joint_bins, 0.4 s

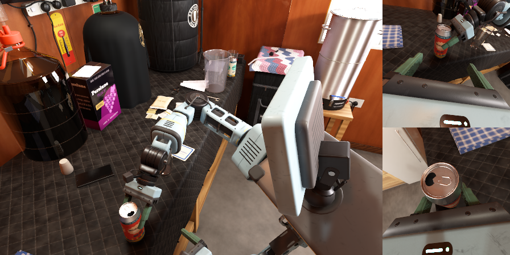R joints -25 113 59 115 -86 36 8, 580 -256 91, 57 48 -67, 64 -77 0, 64. L joints 110 26 -68 112 70 -42 14, 510 -99 148, 28 -89 -37, -95 -30 0, 110. Torso joints 307. Camera 578 208 789, -32 -72 -61, -91 41 0

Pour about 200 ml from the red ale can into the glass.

133 128 130 127 134 134 126 134 128 128 128 128 128 128 128 254 128
